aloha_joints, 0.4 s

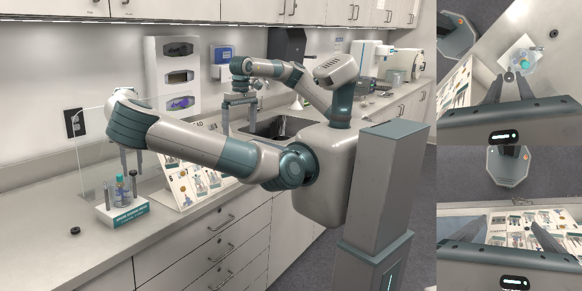R joints 116 6 -79 101 -62 98 -81, 435 80 235, 0 0 -100, 0 100 0, 128. L joints -28 118 33 101 114 -87 3, 518 500 150, 0 0 -100, 38 93 0, 38. Torso joints 635. Base. Camera -479 891 615, 75 -57 -34, -61 -79 0
[-0.488, 2.052, 0.570, 1.766, 1.988, -1.516, 0.044, 0.29, 2.021, 0.110, -1.373, 1.757, -1.081, 1.711, -1.414, 1.00, 0.635, 0.000, 0.000, 0.000]

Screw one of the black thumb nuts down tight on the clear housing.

[-0.416, 2.113, 0.432, 1.765, 2.048, -1.437, 1.038, 0.29, 2.022, 0.110, -1.373, 1.756, -1.080, 1.711, -1.414, 1.00, 0.635, 0.000, 0.000, 0.000]
